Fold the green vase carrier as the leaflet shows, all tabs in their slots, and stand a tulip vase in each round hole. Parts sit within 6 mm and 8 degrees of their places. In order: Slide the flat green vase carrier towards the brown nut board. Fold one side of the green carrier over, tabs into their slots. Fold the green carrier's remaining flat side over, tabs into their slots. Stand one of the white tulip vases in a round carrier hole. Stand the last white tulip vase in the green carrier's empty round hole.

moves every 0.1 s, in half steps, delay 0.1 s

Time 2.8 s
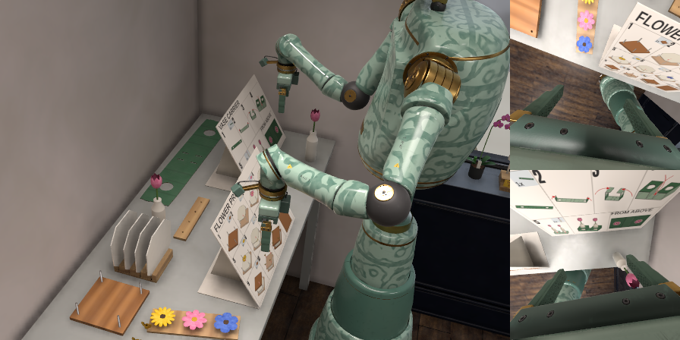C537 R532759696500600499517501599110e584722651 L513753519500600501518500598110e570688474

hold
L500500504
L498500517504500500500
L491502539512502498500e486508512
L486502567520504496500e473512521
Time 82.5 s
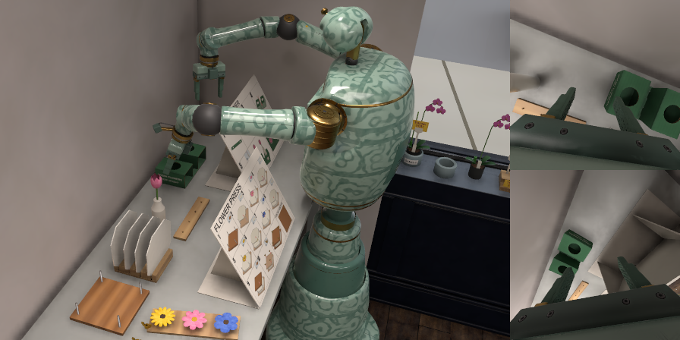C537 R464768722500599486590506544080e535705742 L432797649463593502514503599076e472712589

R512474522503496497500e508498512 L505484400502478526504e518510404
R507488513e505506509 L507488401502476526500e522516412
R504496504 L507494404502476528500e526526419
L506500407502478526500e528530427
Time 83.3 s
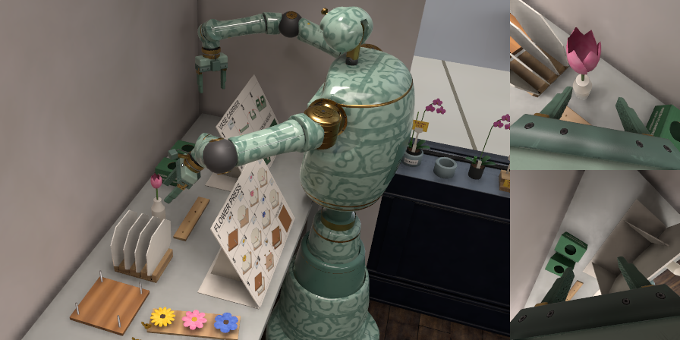C537 R467764725503599488588503547080e537703744 L435796611437577491486500599080e482719555

R500500500 L497522479500500500500e510522485
L497514491e505512493
L499506499e501508499
L500502500e500502500
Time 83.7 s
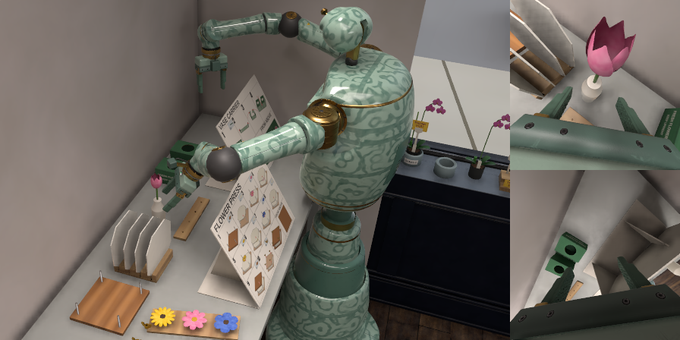C537 R466764725503599488588503547080e537703744 L434800607436577491486500599080e484722551

hold
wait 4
L503500500
hold
L503500500
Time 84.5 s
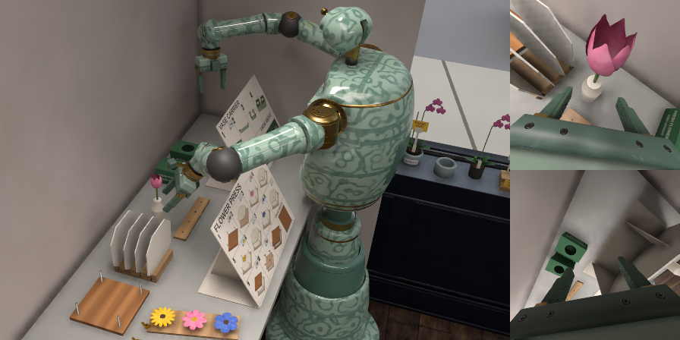C537 R466764725503599488588503547080e536703744 L434801607436577491486500599080e484722551

L503498500
hold
L499502499
L489516494
L476532489
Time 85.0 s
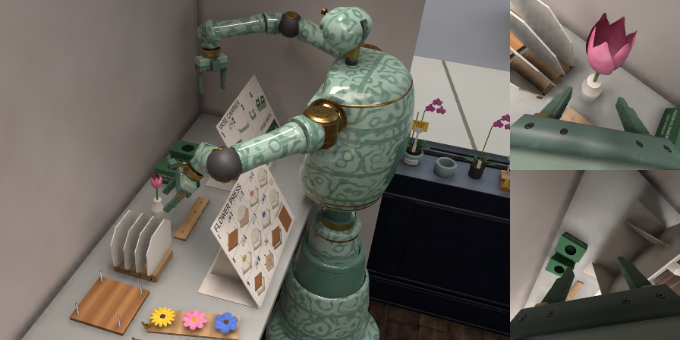C537 R466764725503599488588503547080e536703744 L434801607436577491486500599080e484722551

L471540489
L472538493
L477526496
L487516498
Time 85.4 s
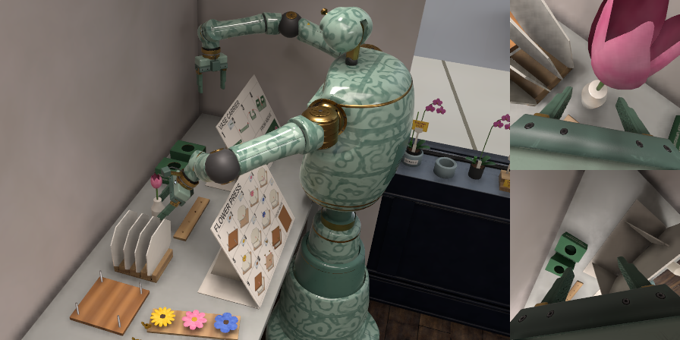C537 R466764725503599488588503547080e536703744 L429807606437577491486500599080e483726553

hold
hold
hold
L501500499500498500460
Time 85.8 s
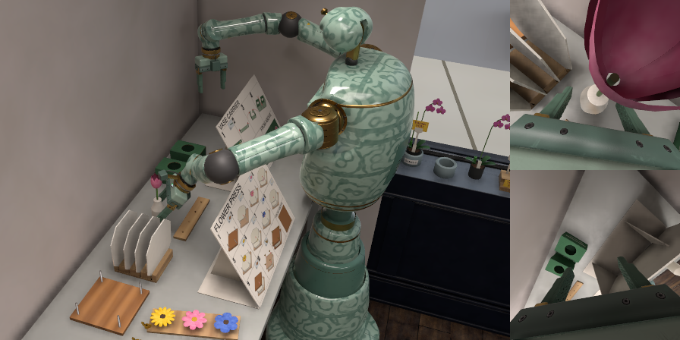C537 R466764725503599488588503547080e536703744 L427810605436577491486500599080e483727554

L500500500500498500460
L500498500500500500467
hold
hold
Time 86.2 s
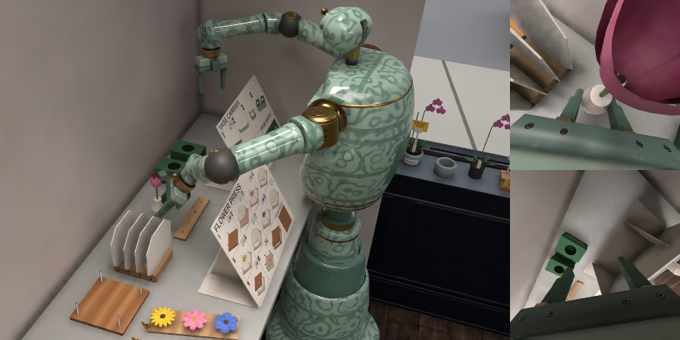C537 R466764725503599488588503547080e536703744 L427811605437577491486500599044e483727555

L503498500500500500493
L501490501500502500500
L500476503500506500500
L500456508501514501500
L501440516501522501504e514470474
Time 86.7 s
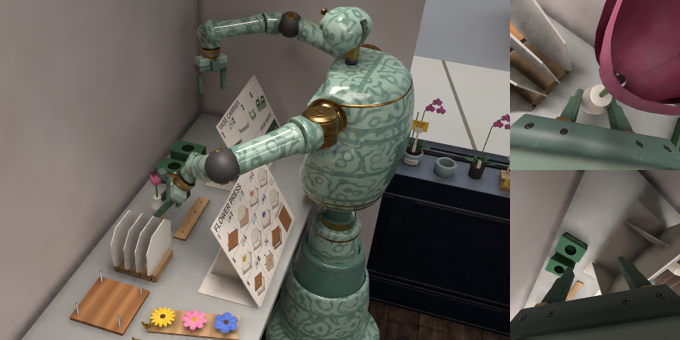C537 R466764725503599488588503547080e536703744 L427809605437577492487500599044e483726553

L503426527500528500500e512464478
L504418543500532500500
L505422561500536500500
L504428575501538501500
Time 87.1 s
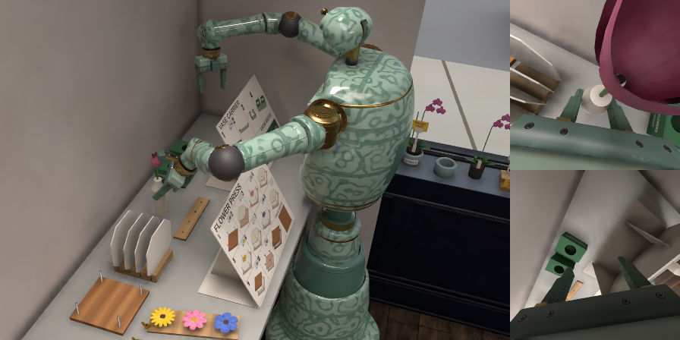C537 R466764725503599488588503547080e536703744 L427795611436577504506500600044e486719548

L508438588501538501500
L509448595500538500500e479476536
L510458602500538500500e473474550
L511466607501536501500e471476557
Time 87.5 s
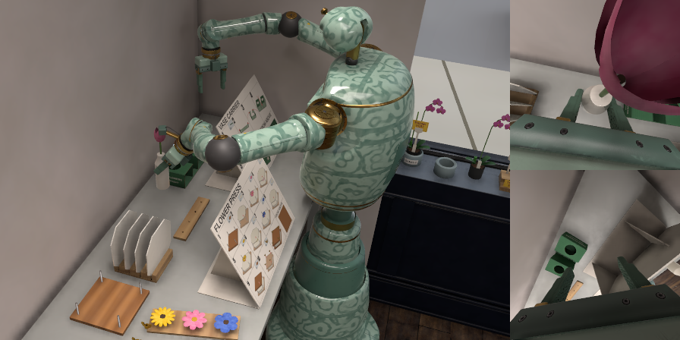C537 R466764725503599488588503547080e536703744 L429781631440577523536500593044e483714552

L513474608501536501500
L514480610500536500500
L514486610500534500500
L517494610500534500500
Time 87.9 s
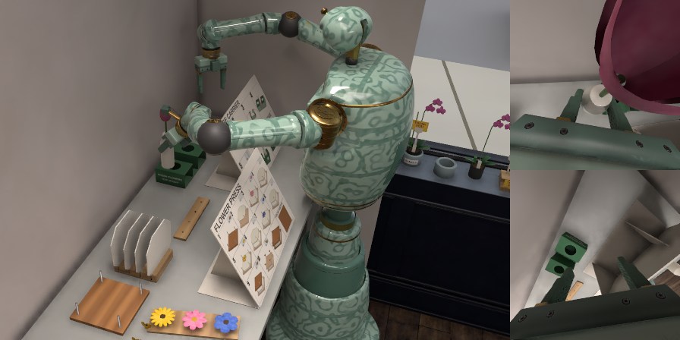C537 R466764725503599488588503547080e536703744 L431776654448577537559500581044e478710565

L516498611503534500500e480496578
L517504610503536500500
L520510607500536500500
L523516604500536500500
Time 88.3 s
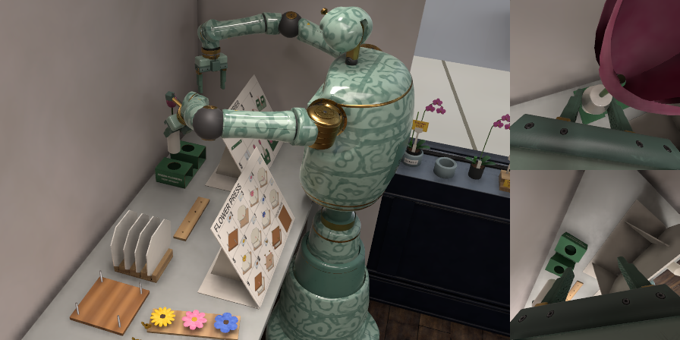C537 R466764725503599488588503547080e536703744 L434776674457577548575500566044e473710581

L522520597503538500500
L522524589503538500500
L523528577501538499500
L523532566500538500500
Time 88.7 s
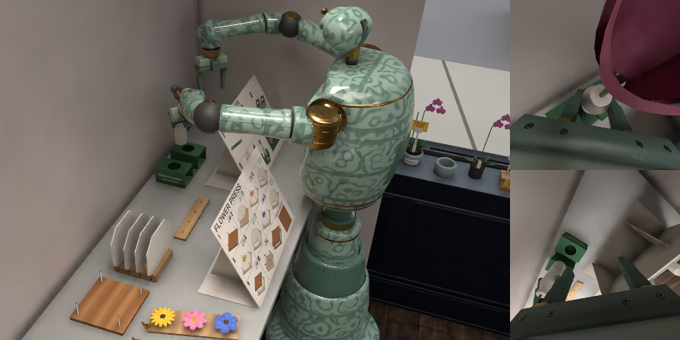C537 R466764725503599488588503547080e536703744 L439781697474577559591500541044e472714597

L521532549501534501500
L519528532503528500500
L516526518501518499500
L512522508500510500500
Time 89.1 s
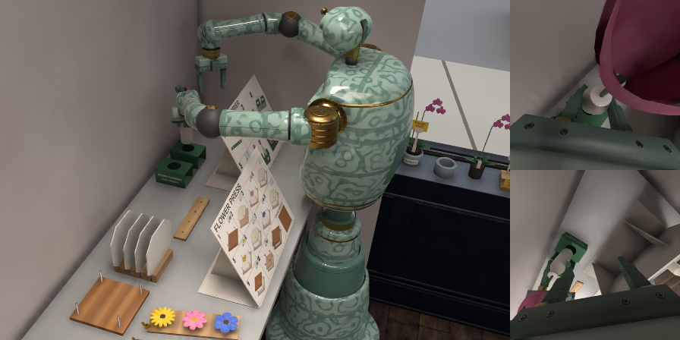C537 R466764725503599488588503547080e536703744 L443788706488576563598500519044e473724606

L511518503
L506510500
L504506499
hold
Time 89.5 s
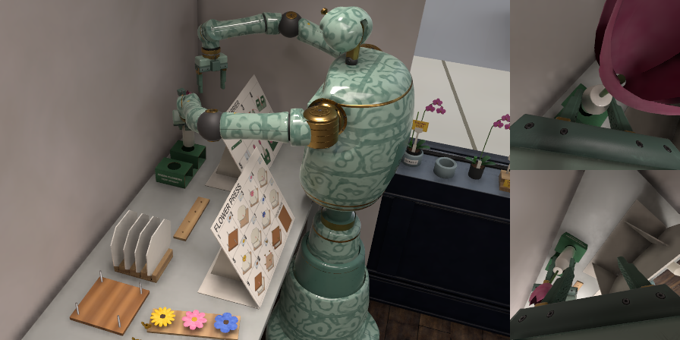C537 R466764725503599488588503547080e536703744 L444791707490577563599500516044e474728607

hold
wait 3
L500496497
hold
hold
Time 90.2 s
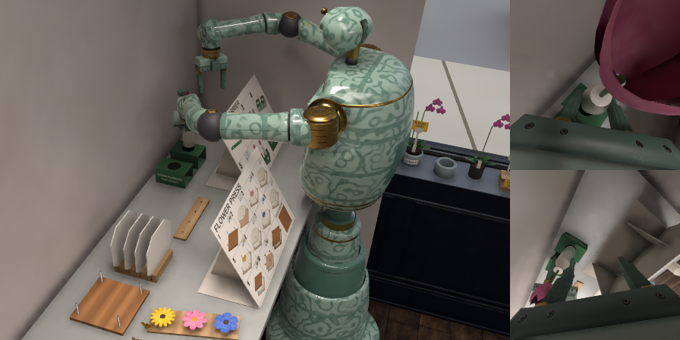C537 R466764725503599488588503547080e536703744 L444791707490577563599500516044e474728607

hold
L501500499
L499502496
L496506493
L496506493
L497508494
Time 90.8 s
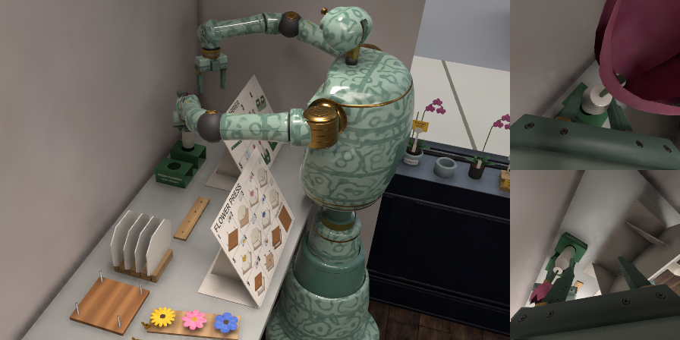C537 R466764725503599488588503547080e536703744 L444792707490577563599500516044e474729607

L500508497
L501508499
L501508499
L501508499
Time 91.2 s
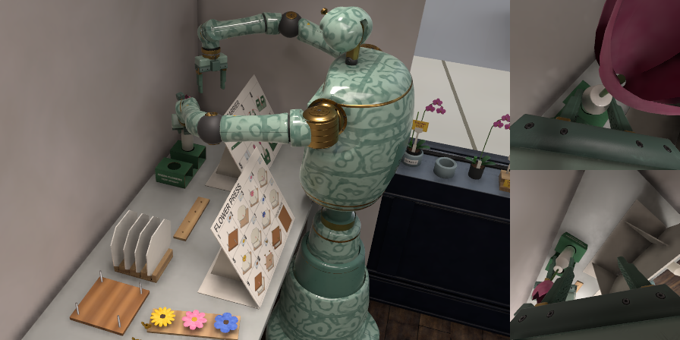C537 R466764725503599488588503547080e536703744 L443795706490577563599500516044e474730606

L503506500
hold
hold
hold
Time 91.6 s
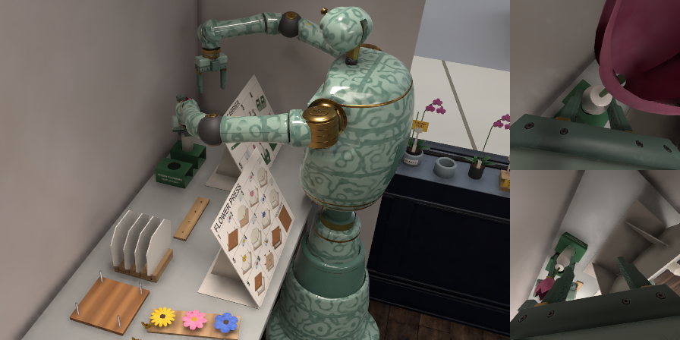C537 R466764725503599488588503547080e536703744 L443796706490577563599500516044e474731607

L500516497e501506504
L500538497e505520509
L501552499e508532512
L501550499
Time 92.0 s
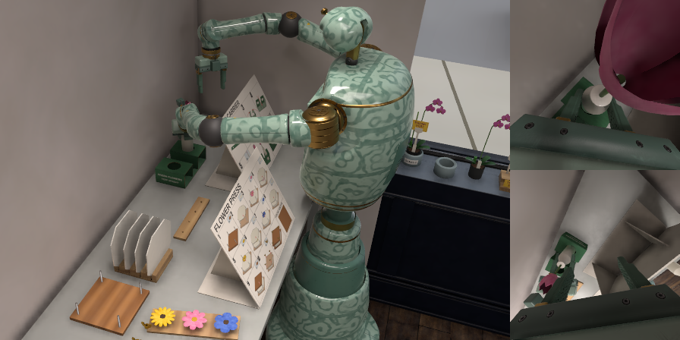C537 R466764725503599488588503547080e536703744 L443801706490577563599500516044e475733608

L501538499
L501524499
L501514499
L501506499
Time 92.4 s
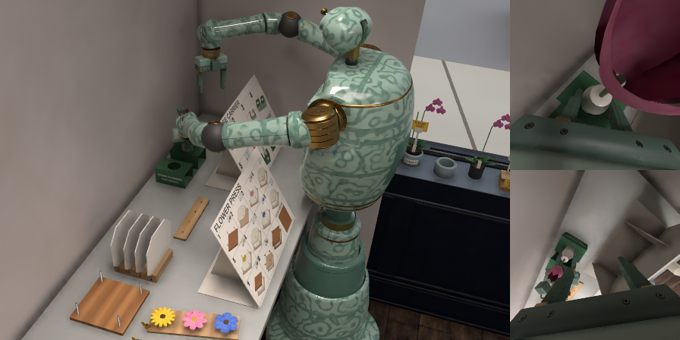C537 R466764725503599488588503547080e536703744 L443809706490577563599500516044e477739609

hold
L501502499
hold
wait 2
L500502500500500500527
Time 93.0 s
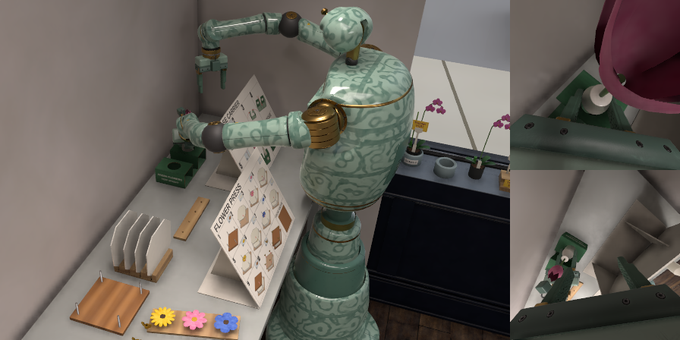C537 R466764725503599488588503547080e536703744 L443809706489577563599500516044e477740610

L500500500
L501494499
L505478487
L507462475
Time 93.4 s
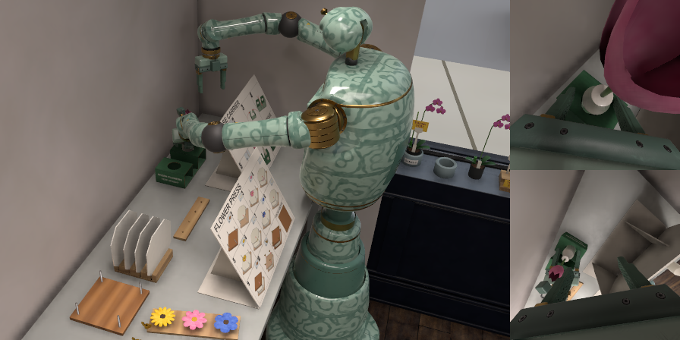C537 R466764725503599488588503547080e536703744 L443809705489577563599500516071e477740609

L506442459
L508430449e481440438
L511422447e486436432
L511422447e491440435
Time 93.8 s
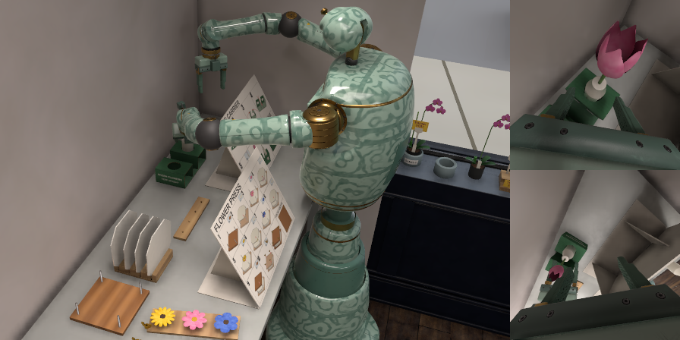C537 R466764725503599488588503547080e536703744 L444797697489576564599500517071e473730600

L502426452
L493430460
L491434470
L494436479
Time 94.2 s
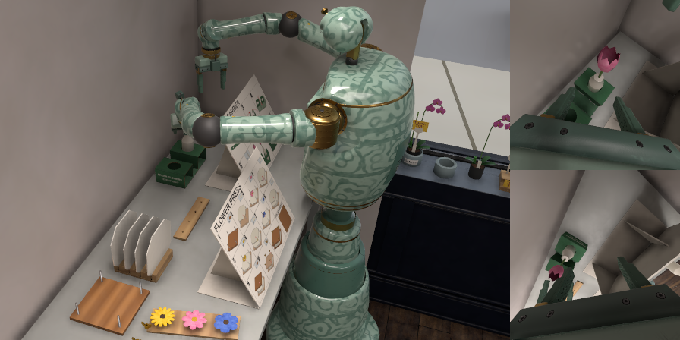C537 R466764725503599488588503547080e536703744 L444782687489576564599500517071e472720588

L498448489
L499466496
L500484500
hold
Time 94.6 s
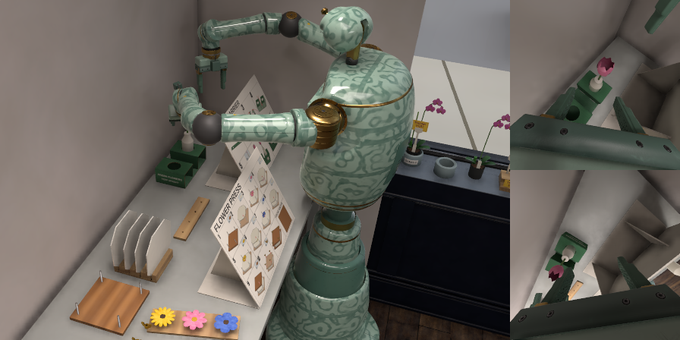C537 R466764725503599488588503547080e536703744 L444773685489577563599500516071e472715583

hold
hold
B500501500
B499505500
B498512500
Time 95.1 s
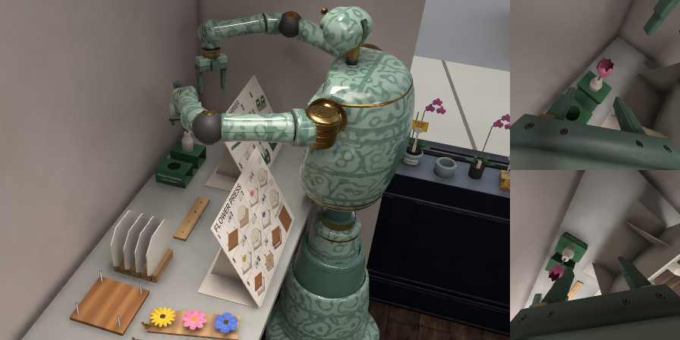C537 R466764725503599488588503547080e536703744 L444773685489577563599500516071e472715583

B496519500
B495525500
L500498494 B494530500
B493535500
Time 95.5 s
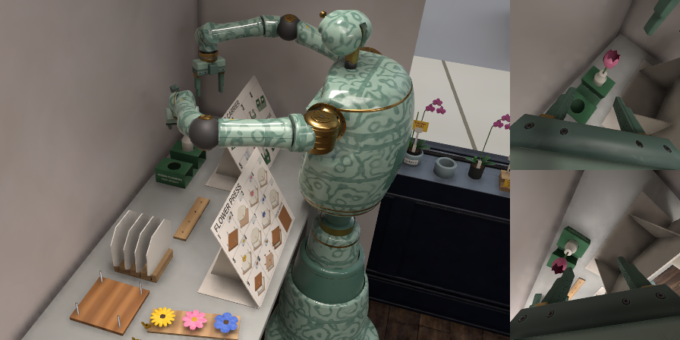C537 R464764717503599488588503547080e535703737 L442773677489577563599500516071e471715577

B492540500
B491544500
B490548500
B489551500
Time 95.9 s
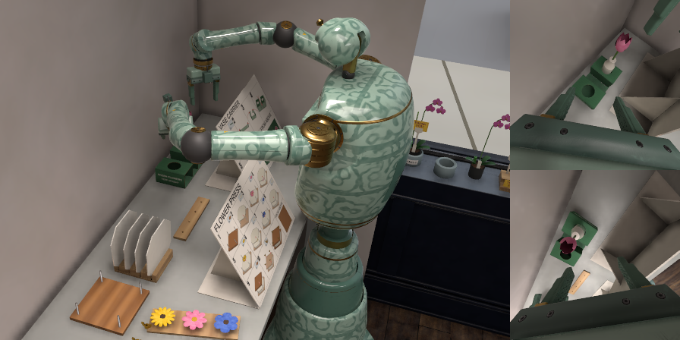C537 R460764700503599488588503547080e531703721 L437773660489577563599500516071e467715560

B489553500
B489554500
B489554499
B489554499
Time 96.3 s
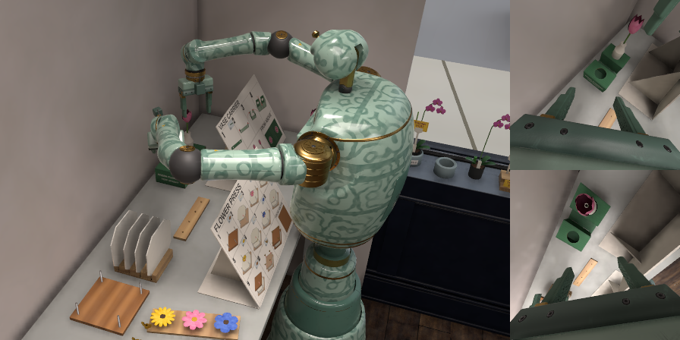C537 R455764678503599488588503547080e526703699 L432773638489577563599500516071e462715539

B489554500
B489552500
B490549500
B491546500
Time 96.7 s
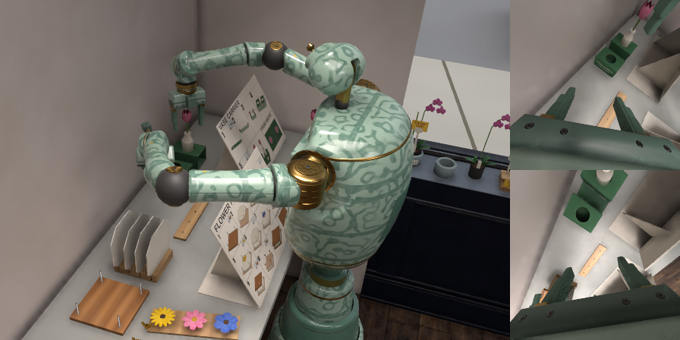C537 R450764656503599488588503547080e521703677 L427773616490576564599500516071e456715517

B492543500
B492538500
B493533500
B494527500
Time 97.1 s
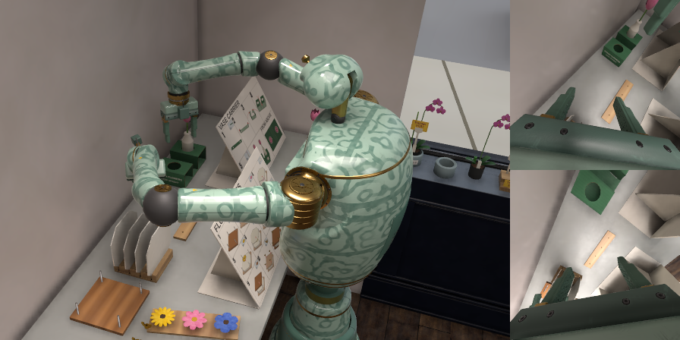C537 R446764639503599488588503547080e516703660 L423773599490576564599500516071e452715499

B496521500
B497515500
B498509500
hold
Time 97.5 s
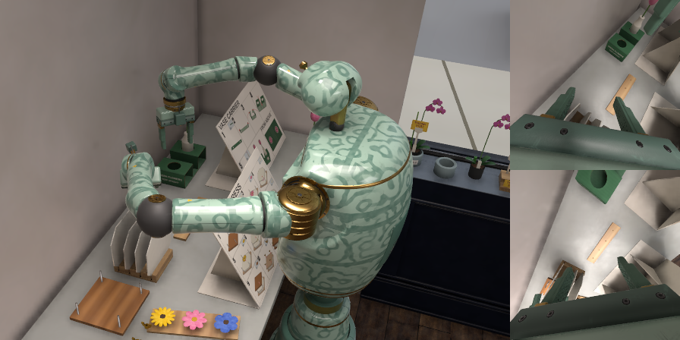C537 R444764631503599488588503547080e514703650 L421773591490576564599500516071e450715490

hold
hold
hold
hold
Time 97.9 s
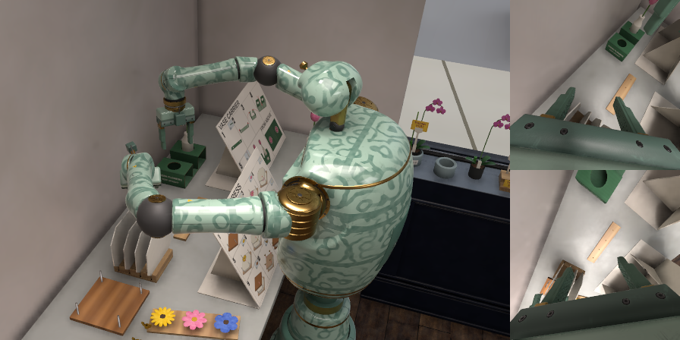C537 R444764631503599488588503547080e514703650 L421773591490577563599500516071e450715489

hold
hold
hold
R524498502503502500500
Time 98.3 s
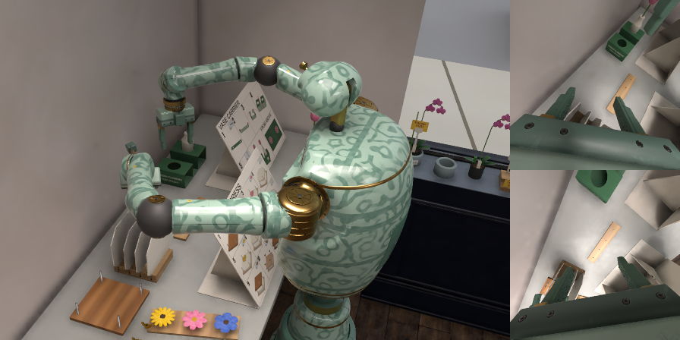C537 R444764631503599488588503547080e514703650 L421773591490577563599500516071e450715489

R551498508506504500500
R580498521510508502500
R597502530515512502500
R603506538518514502500
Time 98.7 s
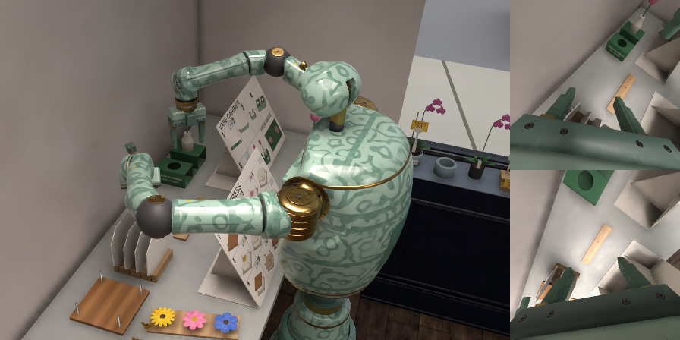C537 R453764633502600492590502544080e521699658 L421773591490577564599500516071e450715489

R602510542518514502500
R600512546517512501500
R600514549516512499500
R599514553516512499500
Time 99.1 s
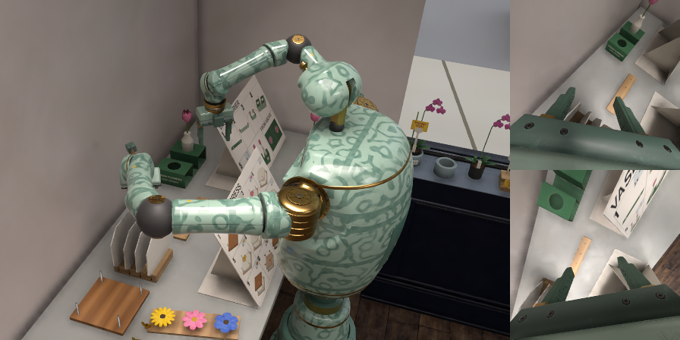C537 R476766643499600506594498535080e537693670 L421773591490577564599500516071e450715489

R596516556516512499500
R594518557515512502500
R593520559515512502500
R594522560516512499500
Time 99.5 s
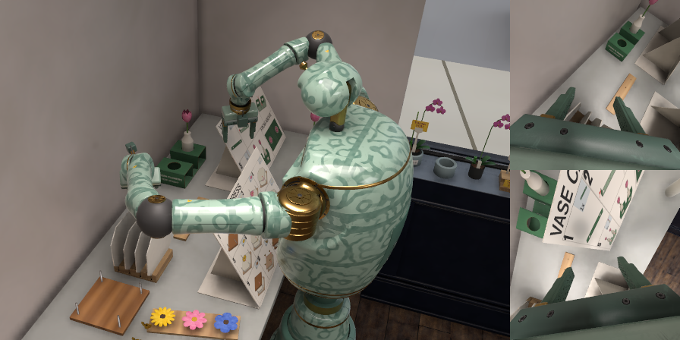C537 R495770654499599517596497526080e554693678 L421773591490577564599500516071e450715489

R593522561516512499500e590542529
R590524561516512499500e598562529
R590526564517512501500e600566519
R588526566517512501500e602564509
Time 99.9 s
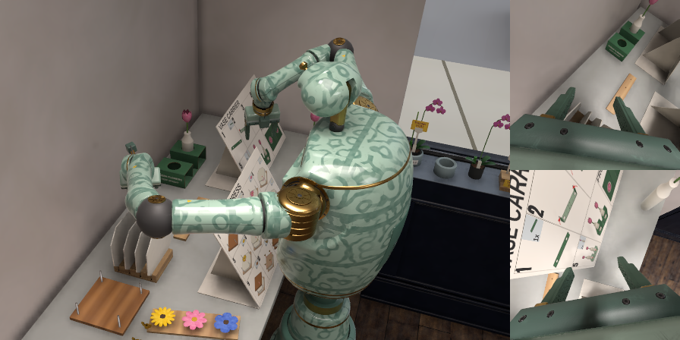C537 R514774667500596527598495518080e573701684 L421772591490577564599500516071e450715489

R588528566517512501500e603562500
R587530567517512501500e607558488
R587532567517512501500
R585532568517514501500
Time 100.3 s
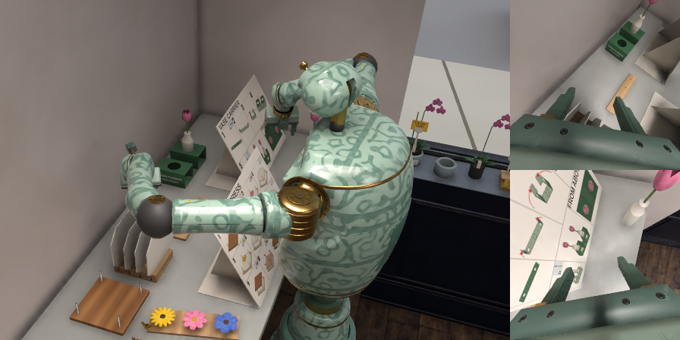C537 R531780680501593537599495510080e595714684 L421773591490577564599500516071e450715489

R582534568520514501500e590536468
R584540570520514501500e576522465
R581542569521516499500e569514466
R578546569523518501500e551506472
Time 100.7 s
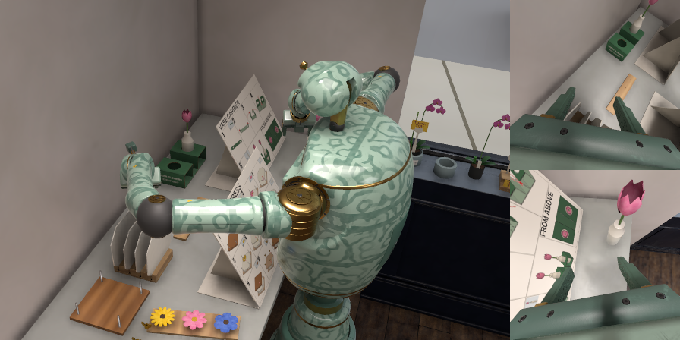C537 R548788694504587548600496499080e614722678 L421772591490577564599500516071e450715489

R570550566524518502500e532498481
R555548553524516502500e507490496
R537540540521514502500e487490509
R519530523515510502500
